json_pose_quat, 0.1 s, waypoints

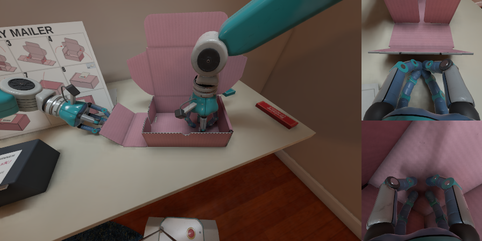R 432 -74 15, 0 0 -100, 100 2 0, 25, tips 0 -20 123, 19 0 123, 0 18 123, -19 0 123. L 424 223 22, 3 -83 -56, -69 -42 59, 6, tips 0 10 121, 6 0 121, 0 -9 121, -6 0 121. Base. Head 2 46. Camera 165 -29 313, 69 5 -72, 4 -100 -3
{"right": {"position": [0.432, -0.074, 0.015], "rotation": [0.000, -0.699, -0.716, -0.001], "gripper": 0.025, "thumb": [0.000, -0.020, 0.123], "index": [0.019, 0.000, 0.123], "middle": [0.000, 0.018, 0.123], "ring": [-0.019, 0.000, 0.123]}, "left": {"position": [0.424, 0.223, 0.022], "rotation": [0.429, 0.823, -0.324, 0.185], "gripper": 0.006, "thumb": [0.000, 0.010, 0.121], "index": [0.006, 0.000, 0.121], "middle": [0.000, -0.009, 0.121], "ring": [-0.006, 0.000, 0.121]}, "base": [0.000, 0.000, 0.000], "head": [0.039, 0.799]}

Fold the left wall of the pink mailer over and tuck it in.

{"right": {"position": [0.431, -0.075, 0.003], "rotation": [0.002, -0.698, -0.716, 0.004], "gripper": 0.027, "thumb": [0.000, -0.020, 0.124], "index": [0.021, 0.000, 0.125], "middle": [0.000, 0.021, 0.125]}, "left": {"position": [0.425, 0.198, 0.012], "rotation": [0.426, 0.824, -0.325, 0.184], "gripper": 0.002, "thumb": [0.000, 0.006, 0.118], "index": [-0.001, 0.000, 0.116], "middle": [0.000, -0.002, 0.117], "ring": [0.001, 0.000, 0.116]}, "head": [0.034, 0.797]}
